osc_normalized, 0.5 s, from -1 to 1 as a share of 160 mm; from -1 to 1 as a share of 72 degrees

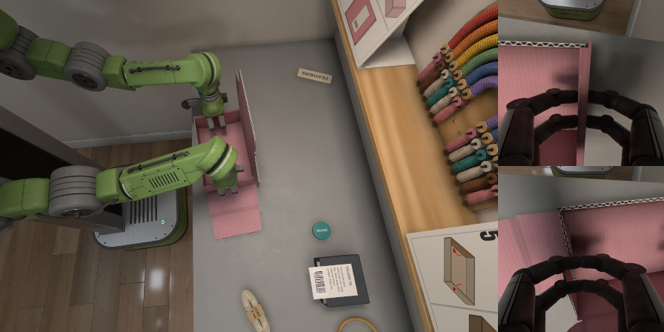R 545 -126 60, 2 14 -99, 3 99 14, 0, tips 18 -6 129, 18 4 130, -18 5 130, -18 -5 130. L 528 98 38, 0 0 -100, -6 100 0, 5, tips 18 12 128, 18 -9 127, -18 -10 127, -18 12 128. Base. Camera 595 -369 799, 3 35 -94, 99 -14 -2

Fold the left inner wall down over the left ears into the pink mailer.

[0.000, 0.000, 0.000, 0.000, 0.000, 0.000, 1.00, 0.000, 0.000, 0.000, 0.000, 0.000, 0.000, 0.000, 0.000, 0.000, 0.000, 0.000, 0.000, 0.005, -0.004, -0.004, 0.000, 0.000, 0.000, 1.00, 0.000, -0.010, -0.012, 0.000, 0.016, -0.017, 0.000, 0.016, -0.017, 0.000, -0.016, -0.017, 0.000, 0.000, 0.000]
